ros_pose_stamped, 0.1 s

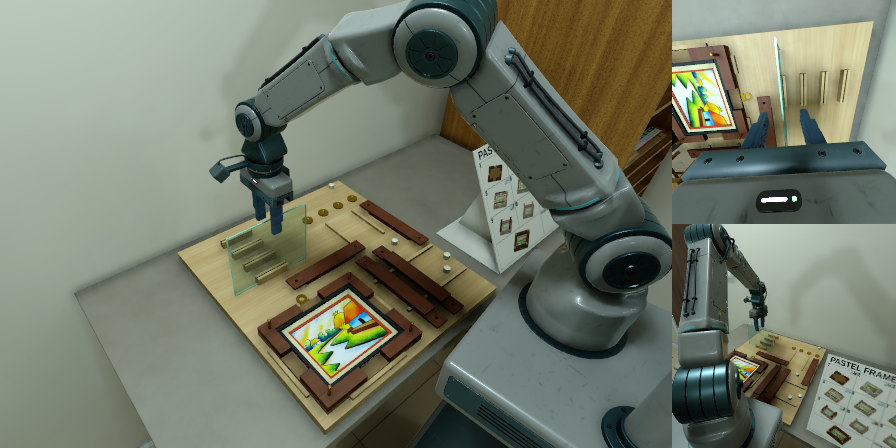R 597 177 178, 1 0 -100, 99 -13 1, 45. Base. Camera 61 612 731, 49 -60 -63, -75 -66 4
pose: {position: {x: 0.5969, y: 0.1772, z: 0.1777}, orientation: {x: 0.751, y: 0.660, z: 0.002, w: 0.002}}
gripper: {position: 0.0448}
base: {forward: 0.0000, left: 0.0000, turn_left: 0.000}

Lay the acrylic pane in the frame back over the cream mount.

pose: {position: {x: 0.5965, y: 0.1775, z: 0.1775}, orientation: {x: 0.751, y: 0.661, z: 0.002, w: 0.002}}
gripper: {position: 0.0048}
